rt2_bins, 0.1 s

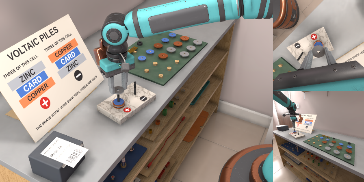R 553 461 105, 0 0 -100, 14 99 0, 40. Camera -182 1039 775, 60 -54 -59, -67 -75 1

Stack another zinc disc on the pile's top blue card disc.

0 128 128 122 128 128 128 254
